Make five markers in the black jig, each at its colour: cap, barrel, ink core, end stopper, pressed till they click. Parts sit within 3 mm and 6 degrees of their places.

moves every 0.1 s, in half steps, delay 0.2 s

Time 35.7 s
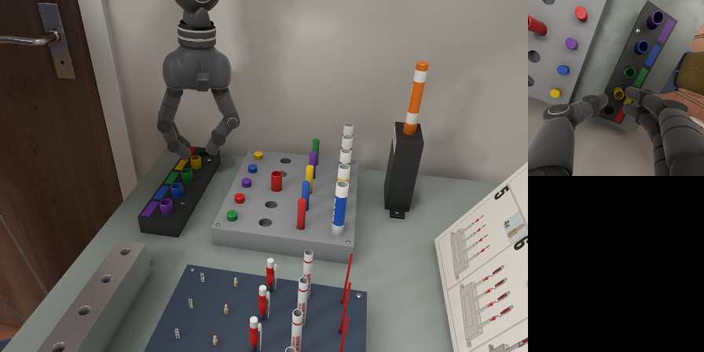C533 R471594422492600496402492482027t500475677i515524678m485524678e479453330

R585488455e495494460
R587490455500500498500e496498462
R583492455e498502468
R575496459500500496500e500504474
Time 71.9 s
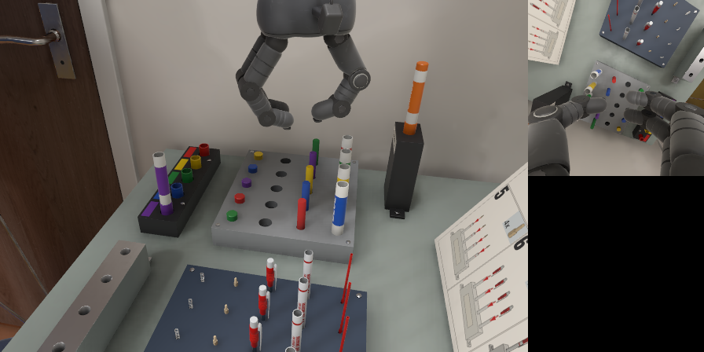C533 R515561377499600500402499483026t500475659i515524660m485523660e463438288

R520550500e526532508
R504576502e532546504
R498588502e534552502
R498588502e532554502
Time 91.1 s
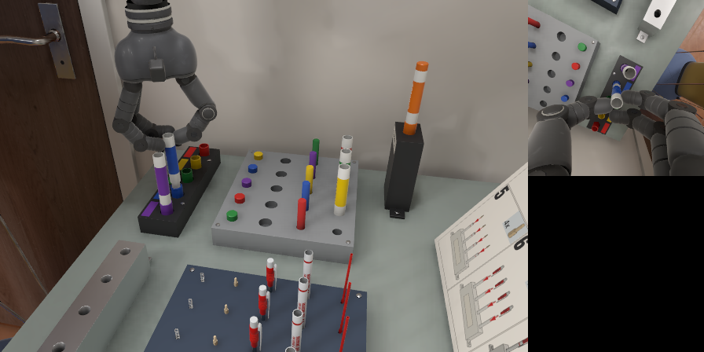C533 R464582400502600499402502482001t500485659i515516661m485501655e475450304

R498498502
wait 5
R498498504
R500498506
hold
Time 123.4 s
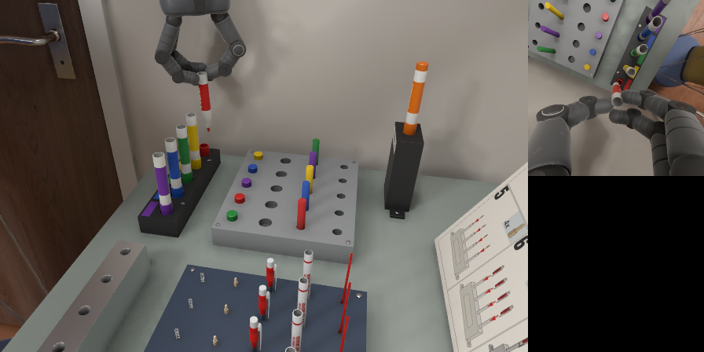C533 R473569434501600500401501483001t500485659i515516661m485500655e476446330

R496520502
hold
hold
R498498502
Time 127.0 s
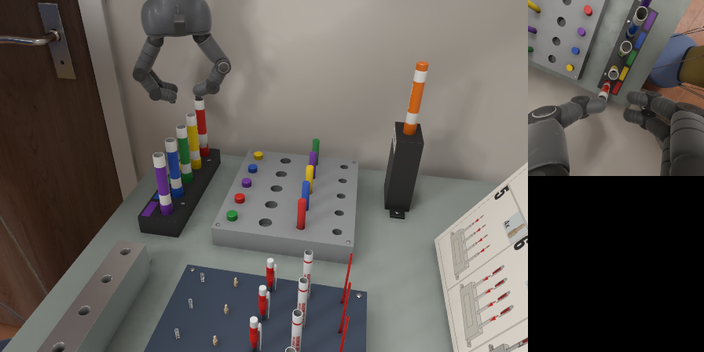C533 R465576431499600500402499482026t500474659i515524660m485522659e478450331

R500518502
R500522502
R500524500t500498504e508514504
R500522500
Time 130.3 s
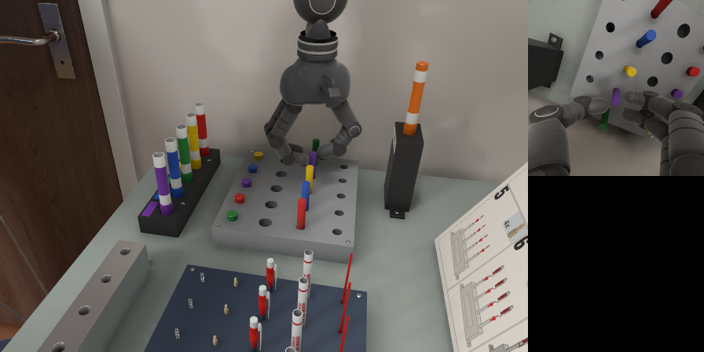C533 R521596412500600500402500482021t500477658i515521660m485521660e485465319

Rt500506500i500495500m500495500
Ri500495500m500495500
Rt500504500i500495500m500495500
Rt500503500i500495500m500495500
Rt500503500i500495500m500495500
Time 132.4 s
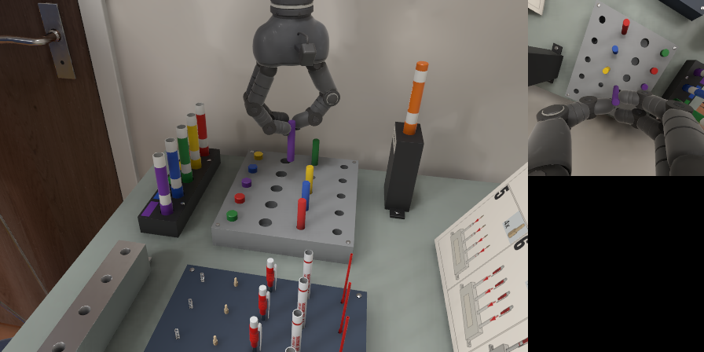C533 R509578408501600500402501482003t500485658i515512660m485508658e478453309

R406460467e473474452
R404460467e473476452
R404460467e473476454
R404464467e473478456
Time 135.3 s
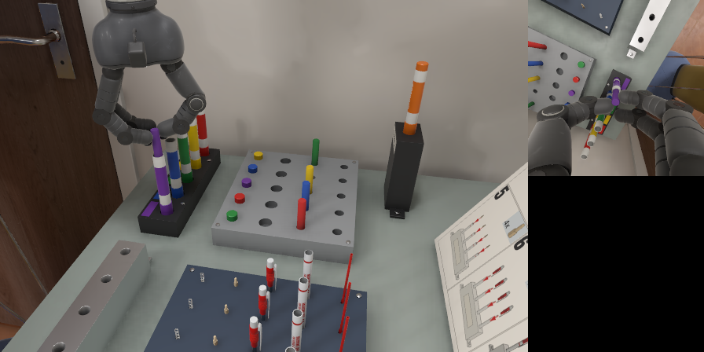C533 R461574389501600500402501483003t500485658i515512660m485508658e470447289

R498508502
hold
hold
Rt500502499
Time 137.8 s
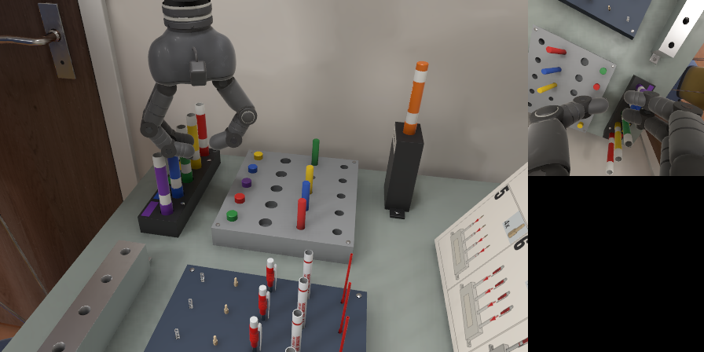C533 R480579389500600500402500483021t500477659i515521660m485521660e473452289

R598524501500500498500
R592528503
R582528503
R558530503
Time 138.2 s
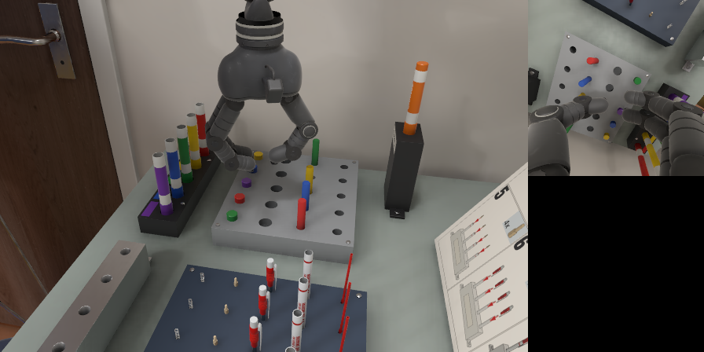C533 R502585389500600500402500483021t500477659i515521660m485521660e476457292

R534530502
R514530502
R502528502
R498518502
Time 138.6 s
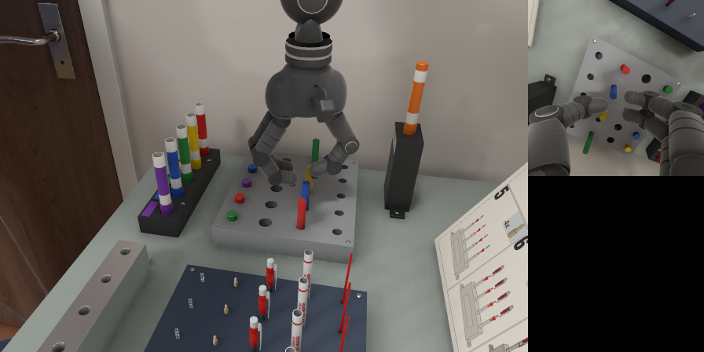C533 R515591390500600500402500483021t500477659i515521660m485521660e479463295

hold
R498498502500500500500
R498498502
hold
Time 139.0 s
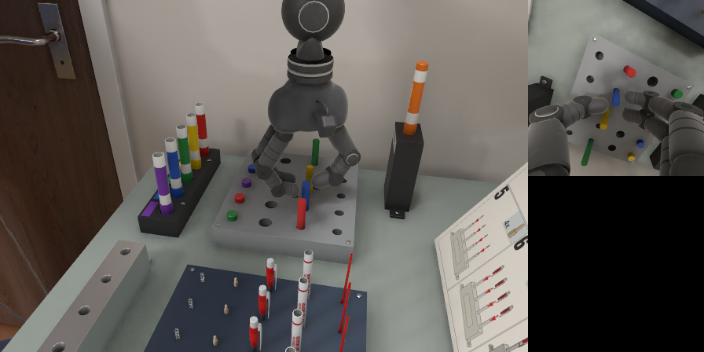C533 R516596390500600500402500483021t500477659i515521660m485521660e481466296

hold
hold
Rt500505500i500495500m500495500
hold
Rt500505500m500495500
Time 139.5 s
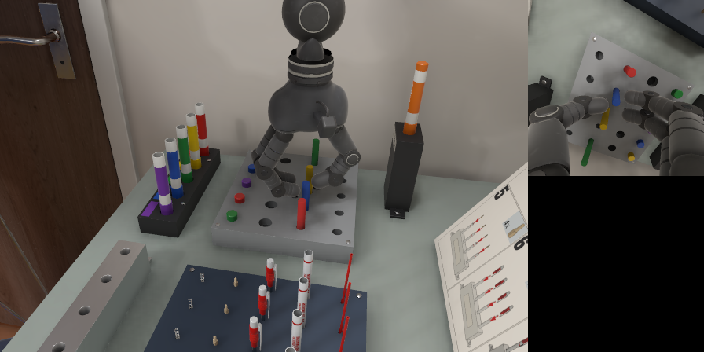C533 R516596390500600501402500483021t500477659i515521660m485520660e481466296

R498498502t500504500i500495500m500495500
Rt500503500i500495500m500495500
Rt500503500i500495500m500495500
Rt500504500i500495500m500495500
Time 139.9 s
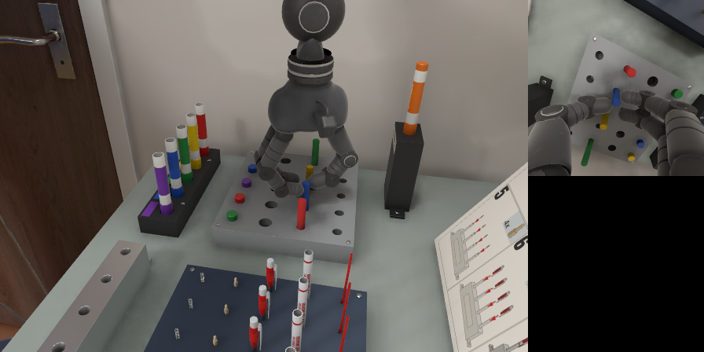C533 R516596390500600501402500483008t500484659i515515660m485514660e481466296

Rt500499500i500501500m500495500
Rt500500499i500499499m500500499
Rt500502498i500497498m500500499
R498490502t500503498m500500499e498492504
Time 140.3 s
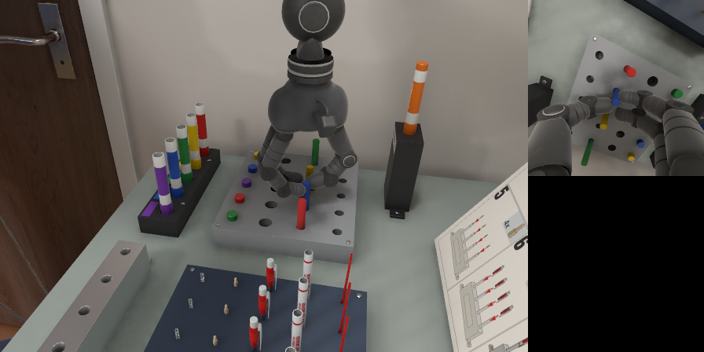C533 R516596390500600500402500483004t500485659i515513661m485508660e481466296

R496474502t500504498i500496498m500499499
R496456504
R494448504
R482448504m500499500
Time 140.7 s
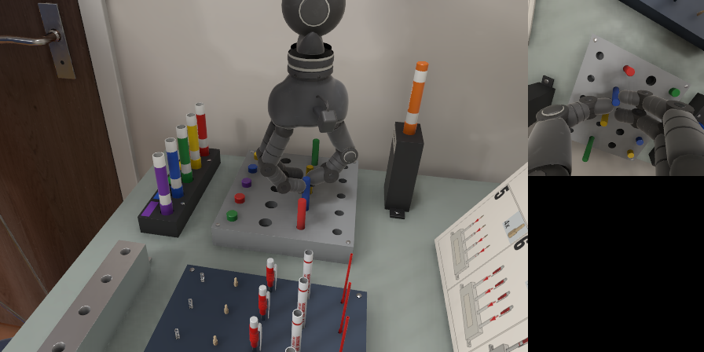C533 R516593390500600500402500483003t500485658i515513660m485508659e480464296

R464450508
R444448513
R426448517e482466498
R416448519
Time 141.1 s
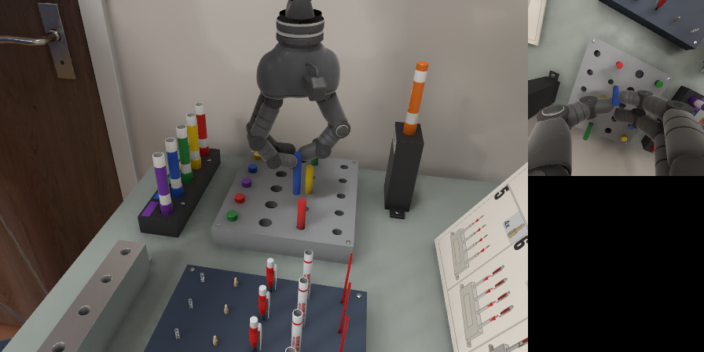C533 R511583391501600501402501483002t500485658i515513660m485508659e477458294

R410448521
R408452521
R408454521e484470506
R406456523e484468510
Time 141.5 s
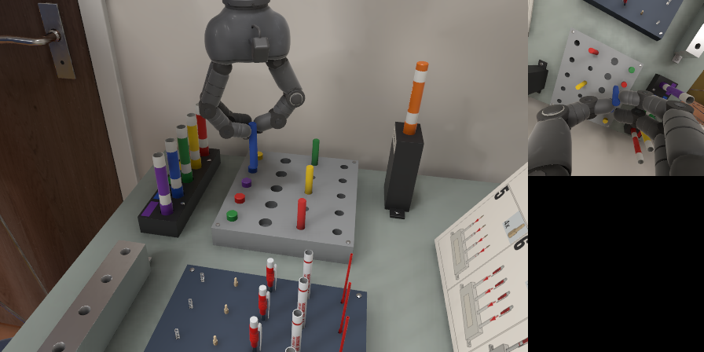C533 R493572394501600501402501483002t500485658i515513660m485507659e473451293

R406458523e484470510
R412468521
R424478519
R442492515
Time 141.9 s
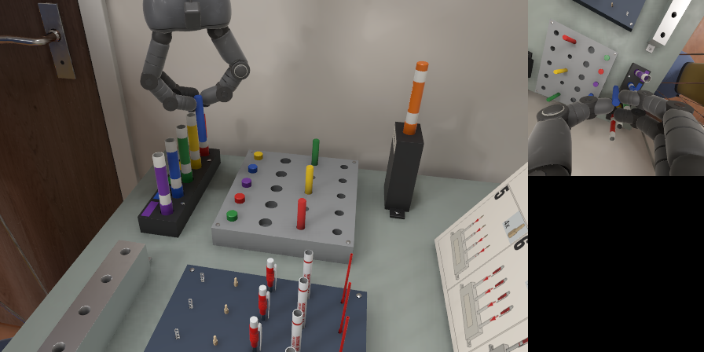C533 R474564398501600500402501483002t500485658i515513660m485507659e469443295

R464508510
R482514506
hold
hold
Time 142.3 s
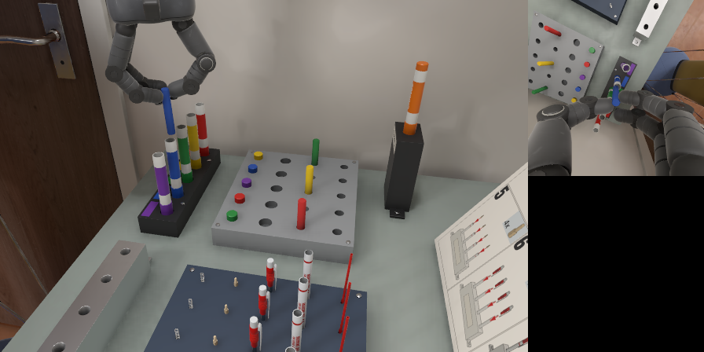C533 R464563400501600500402501483002t500485658i515513660m485507659e469441297

R498498502
hold
hold
hold
R496500502498500500500
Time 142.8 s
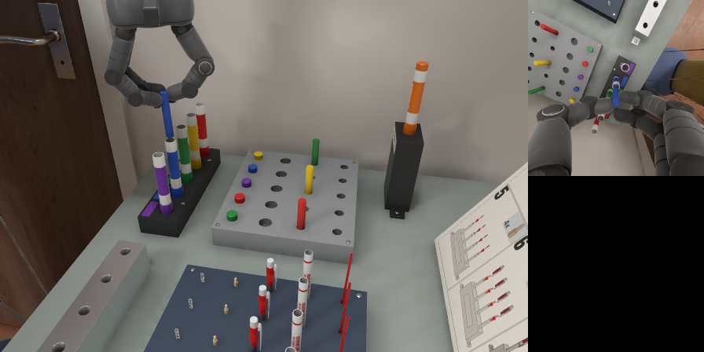C533 R464564401500600500402500482002t500485658i515513660m485507659e469442298

R496502502
R496508502
R498512502
R498518502
R498520502e508512502
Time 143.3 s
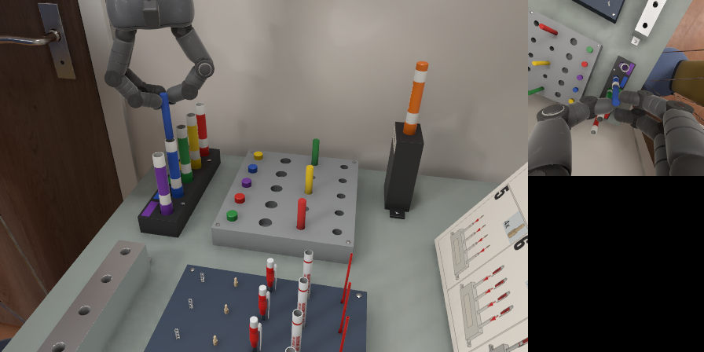C533 R463565401500600500402500483002t500485658i515513660m485507659e470443299

R498528502e510516504
R498534502e514522504
R498538500
R498534500
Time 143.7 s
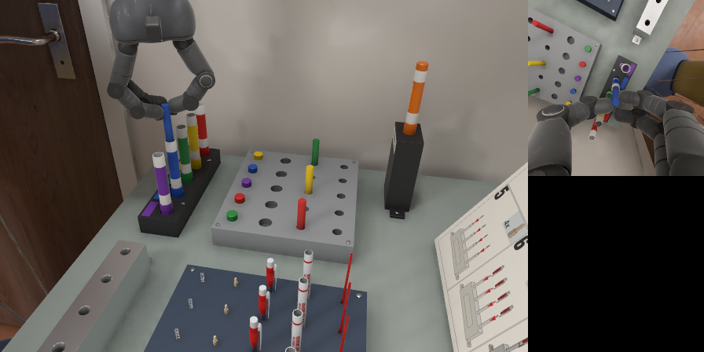C533 R464570401500600500402500483002t500485658i515513660m485507659e472445300

R498526502
R496518502
R496508502
R498502502
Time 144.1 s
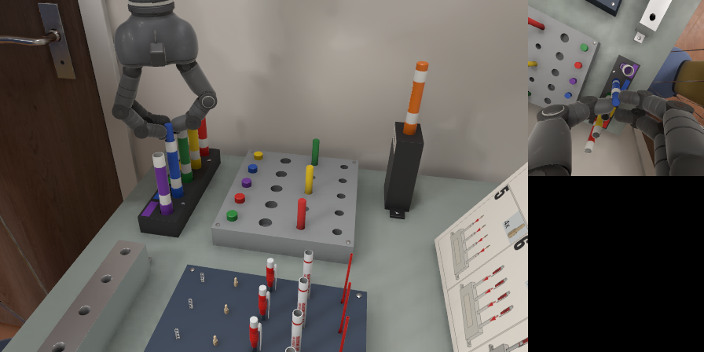C533 R464577401500600500402500483002t500485658i515513660m485507659e475450301

hold
hold
R498496502t500502499
R498494502t500501500i500499500
Rt500499500i500501500m500501500
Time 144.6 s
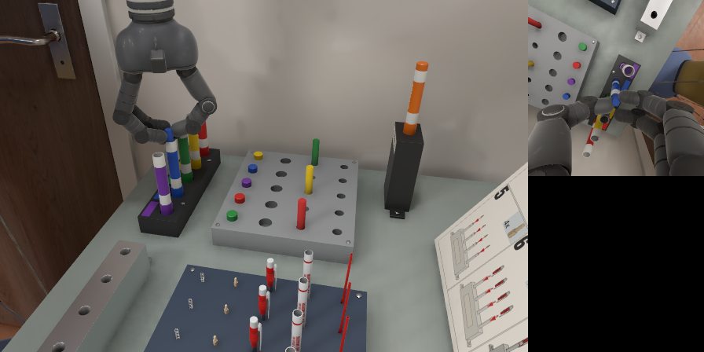C533 R464579401500600500402500483002t500485658i515513660m485507659e475451302

Rt500498500i500502500m500503500
Rt500496500i500504500m500504500
Rt500495500i500505500m500505500
Rt500494500i500506500m500510501
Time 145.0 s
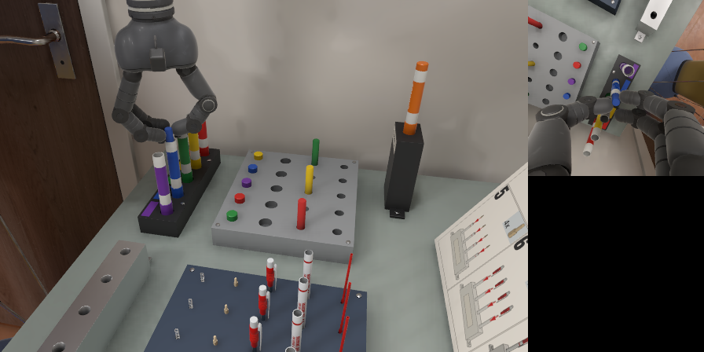C533 R464578401500600500402500483005t500484659i515514660m485509659e475451302

Rm500509501
Rm500507501
hold
hold
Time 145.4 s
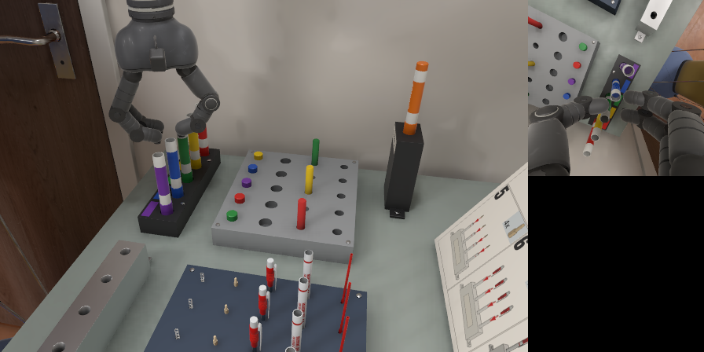C533 R464578401500600500402500483019t500478659i515520660m485519659e475451302

hold
R504488504
R514480508
R536484516
R560498525e506504514
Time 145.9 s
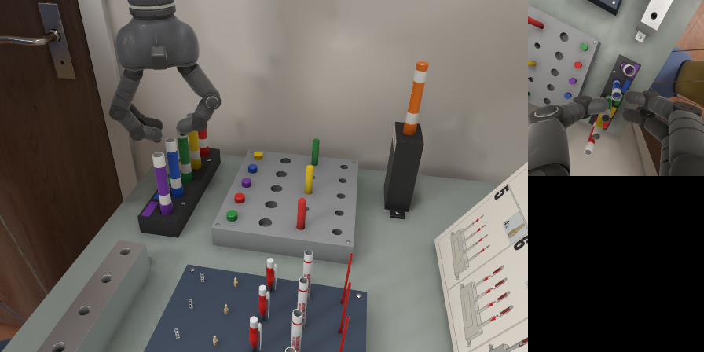C533 R464577401500600500402500483021t500477659i515521660m485521660e475450302

R578510533e512512526
R588514537e518520530
R592518537e520526534
R594520537e520524536
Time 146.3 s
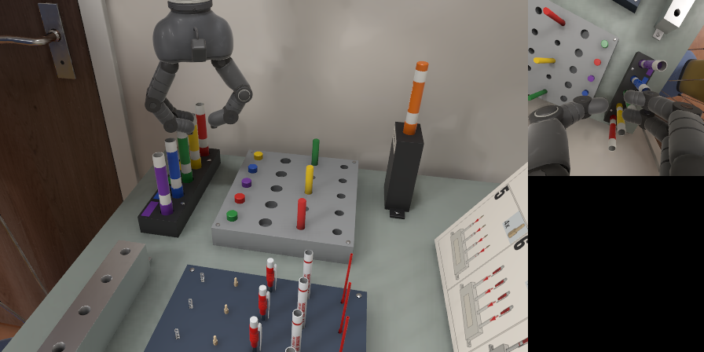C533 R478578406499600499402499482021t500477659i515521660m485521660e476450305

R592522537e519528540
R592520539e517526544
R592520539e517526546
R592520537e517528548
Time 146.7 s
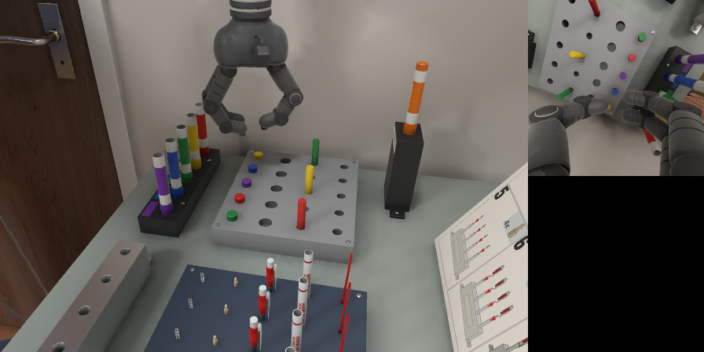C533 R498582414499600499402499483021t500477659i515521660m485521660e480455313

R586522535e515528548
R576526531e513528546
R552530525
R530532514
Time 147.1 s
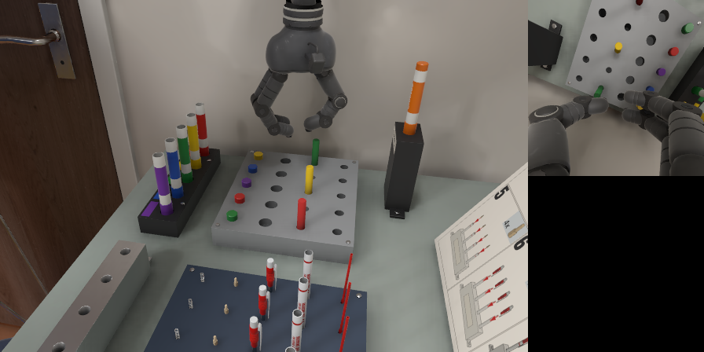C533 R517587421499600499402499482021t500477659i515521660m485521660e483460324

R510532506
R502528502
R498516502
hold
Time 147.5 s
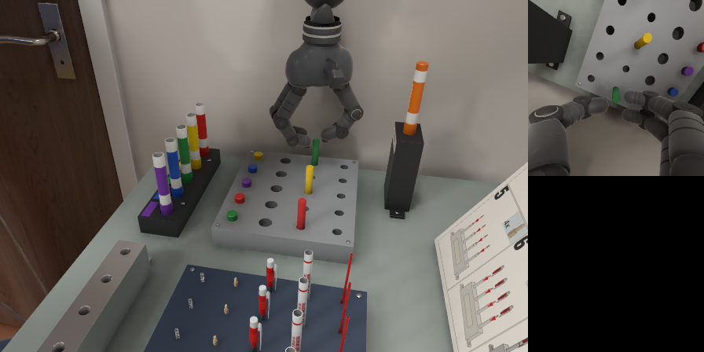C533 R523594423499600499402499483021t500477659i515521660m485521660e485465330

hold
R496498502
hold
hold
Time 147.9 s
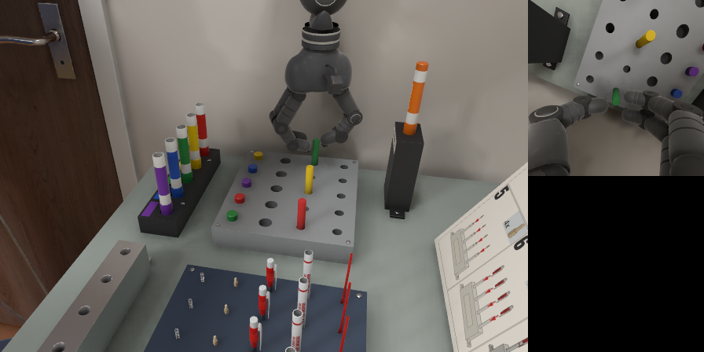C533 R523596424500600500402500483021t500477659i515521660m485521660e486467330

hold
Rt500506500i500495500m500495500
R498498502
Rt500505500i500495500m500495500
Rt500503500i500495500m500495500
Rt500503500i500495500m500495500
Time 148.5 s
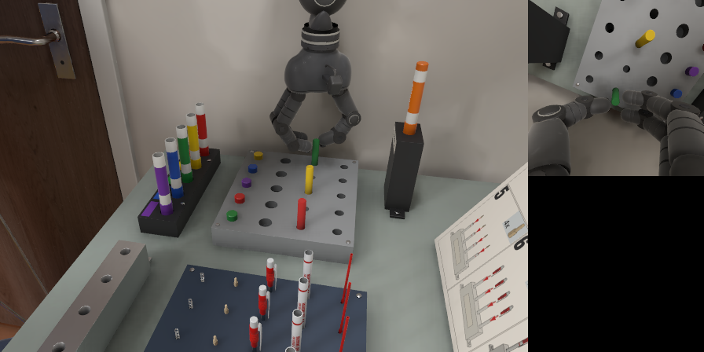C533 R523596424500600500402500483013t500481659i515517660m485517660e486467330

Rt500503500i500495500m500495500
R498498502t500499500i500499500m500495500
Rm500495500
Rt500501499i500498499m500500499
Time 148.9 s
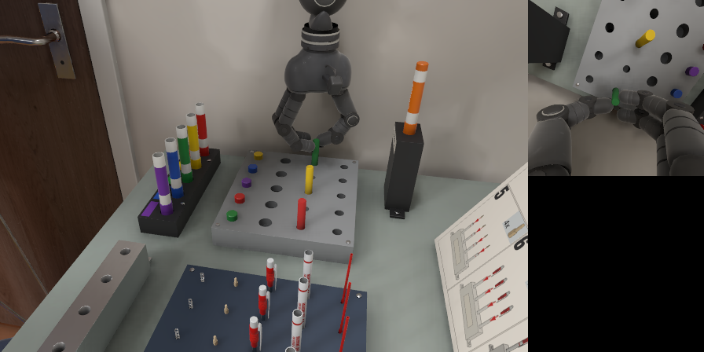C533 R523596424500600500402500483005t500485659i515513661m485512660e486467330

Rt500504498i500496498m500500499
R498488502t500505498
R498470502i500496498m500499499
R498454500
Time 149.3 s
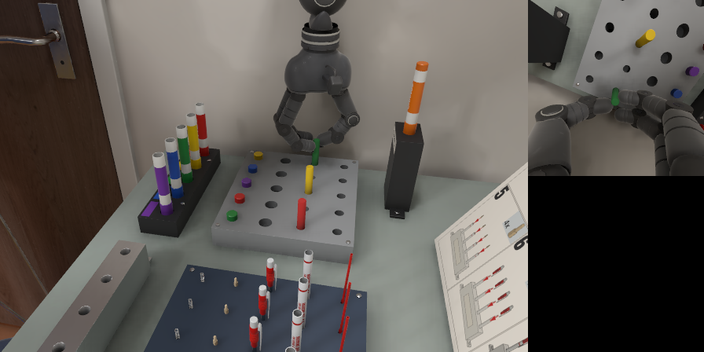C533 R523596424500600500402500483004t500484658i515512660m485509659e486467330

R496444500
R482444498
R460450493
R436454489e484468472
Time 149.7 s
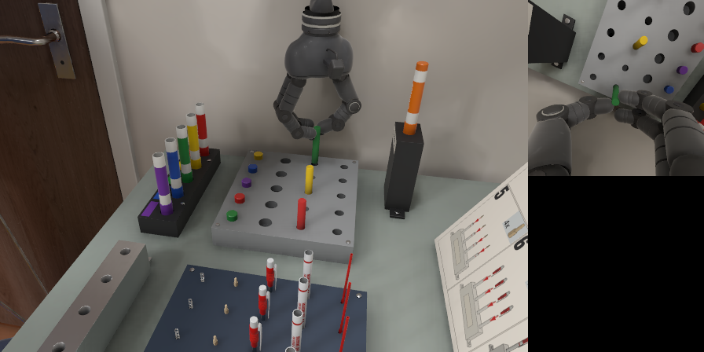C533 R523588423500600500402500483003t500485658i515512661m485508658e484463328

R414454485e482464464
R402450483e481466460
R398452483e480468462
R398454481e480470464
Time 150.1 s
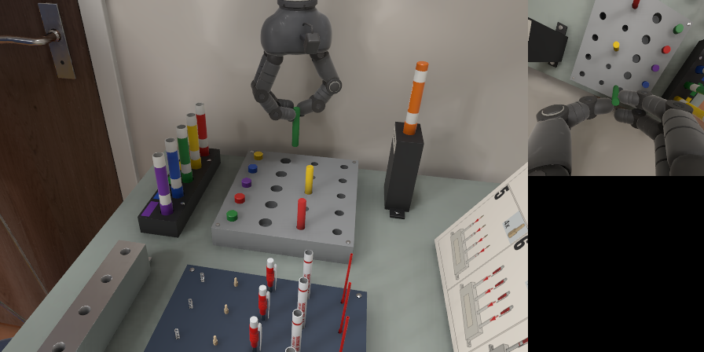C533 R511578421501600500402501483003t500485658i515512661m485508658e480455322

R398454483e480470466
R396456483e480472468
R396460483e480472470
R402464485
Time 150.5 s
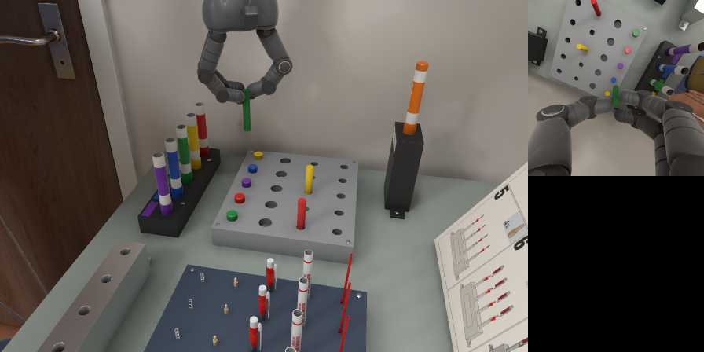C533 R490569417501600500402501483003t500485658i515512661m485508658e476447314

R416472487
R440490489
R466510496
R486518500
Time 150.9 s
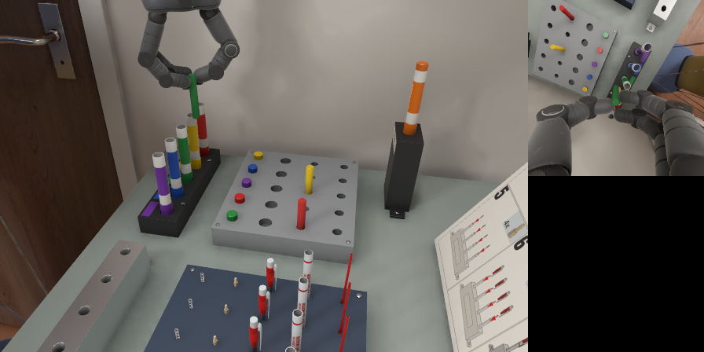C533 R470561413501600500402501483003t500485658i515512661m485508658e472442309

R496510502500500502500
R496502502
hold
hold
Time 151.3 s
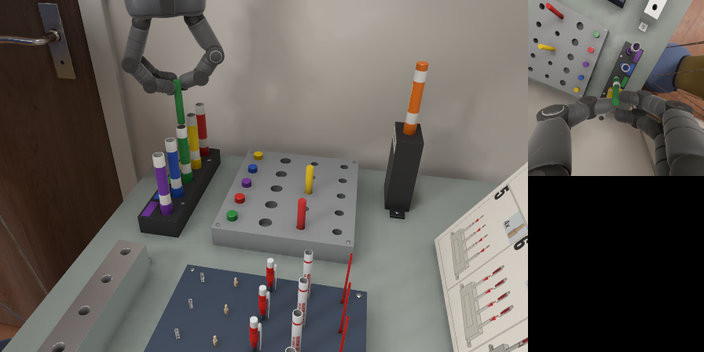C533 R466564412500600500402500483003t500485658i515512661m485508658e472443309

hold
hold
R498500502
R496504502
R496508502
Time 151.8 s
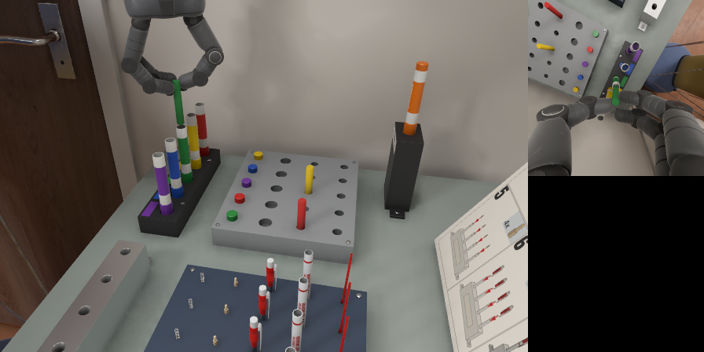C533 R466564412500600500402500483003t500485658i515512661m485508658e472443309

R496512502
R498516502
R498522502e508510502
R498528502
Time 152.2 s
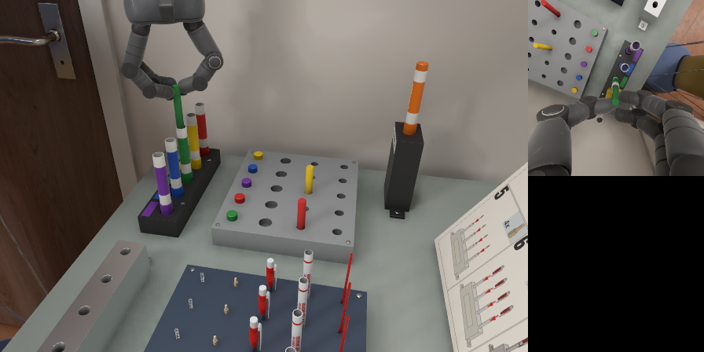C533 R466566412500600500402500483003t500485658i515512661m485508658e473445309

R498534502500500498500
R498536502
R498534502
R498526502
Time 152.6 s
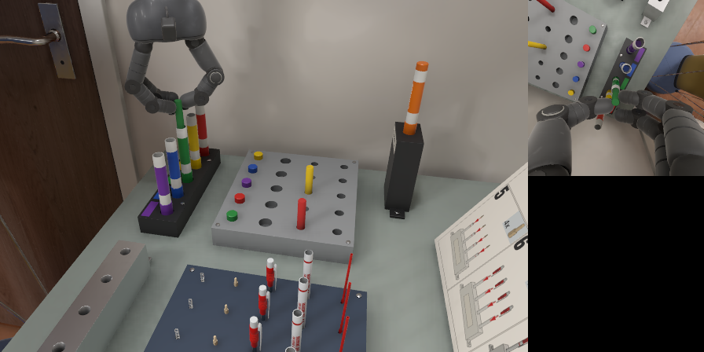C533 R466573412500600500402500482003t500485658i515512661m485508658e475447311

R498518500
R498508500
R498502502
hold
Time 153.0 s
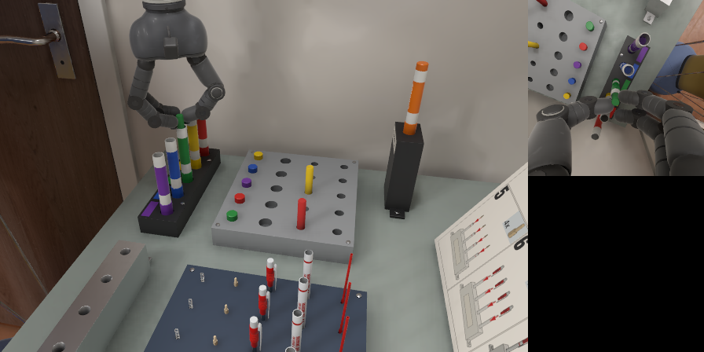C533 R466579412500600500402500483003t500485658i515512661m485508658e478451312

hold
R498496502t500503499i500496498
R498494502t500501500i500499500
Rt500499500i500501500m500501500
Rt500497500i500502500m500503500
Rt500496500i500503500m500504500
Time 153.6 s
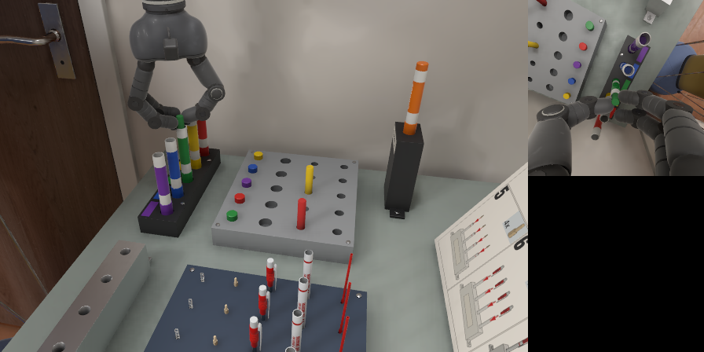C533 R466578412500600500402500483003t500485659i515512661m485508658e478452312

Rt500495500i500504500m500505500
Rt500495500i500507500m500509501
Ri500506499m500508501
Rm500506501
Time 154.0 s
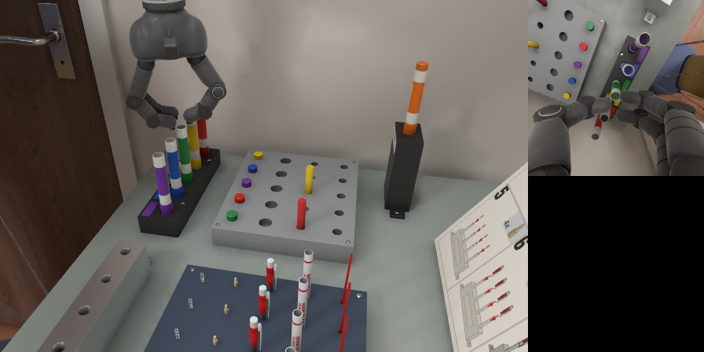C533 R466578412500600500402500483010t500481659i515516661m485512658e478452312

Rm500503501
hold
hold
Rm500501500
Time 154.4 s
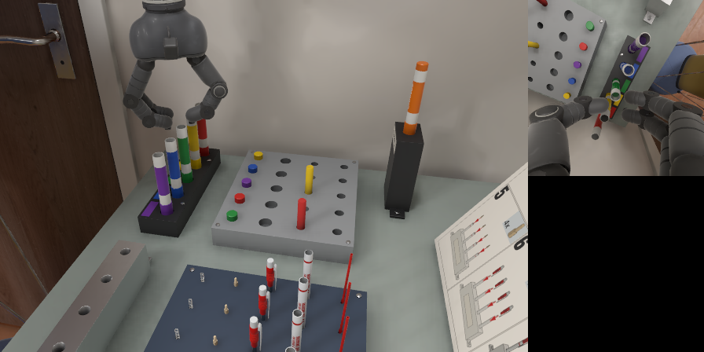C533 R466578412500600500402500483020t500478659i515521660m485520660e478452312

R500496502
R506488500
R516482498
R540490493e496500480
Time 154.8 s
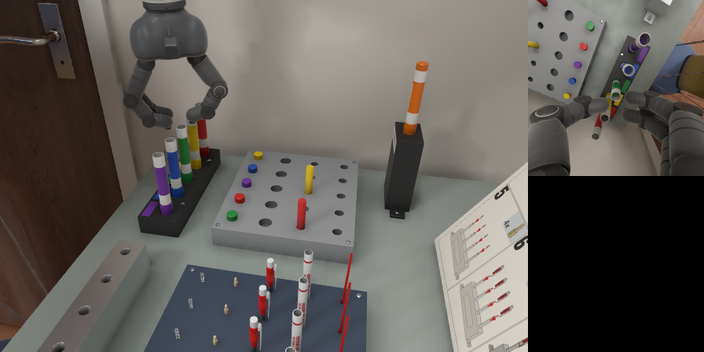C533 R466578412500600500402500483021t500477659i515521660m485521660e478452312

R564504487e500508478
R582514483e504518476
R592518481e508524480
R596522481e510526484
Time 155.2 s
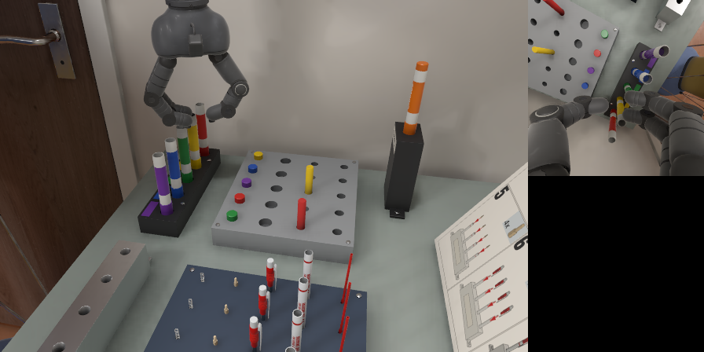C533 R477577410500600500402500483021t500477659i515521660m485521660e477451309

R596522481e510524488
R596524481e510524492
R594526481500500498500e512528496
R588530481e514530502
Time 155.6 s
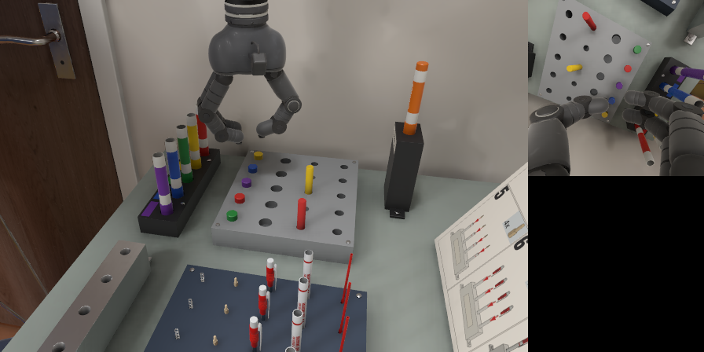C533 R497582405500600500402500483021t500477659i515521660m485521660e479456306

R580530485e514528504
R556530491500500498500
R530530496
R510530500
